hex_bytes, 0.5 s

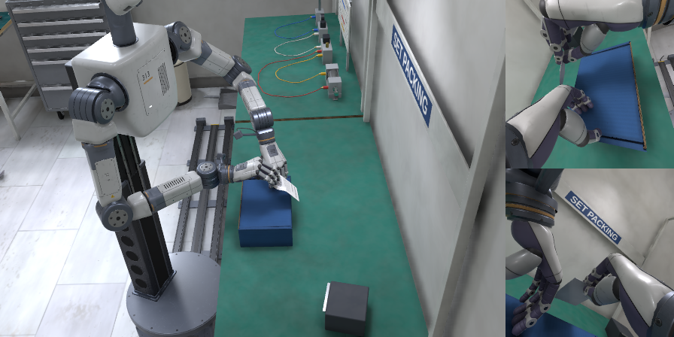R -3 1068 1292, 82 57 -5, 57 -82 -3, 0, tips 14 41 123, 22 50 125, 4 52 126, -12 45 121, -27 49 109. L -30 1160 1389, -14 99 4, -47 -10 88, 45, tips 15 -17 124, 21 -76 126, 4 -77 125, -12 -78 122, -28 -79 109. Base. Camera 2064, -5 62 78, 100 7 0

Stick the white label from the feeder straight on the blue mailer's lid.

8206E47647FE7D1827FFF800800800800800800800800800800800800800800800800800800800800800840800800800800800800800800800800800800800800800800800800
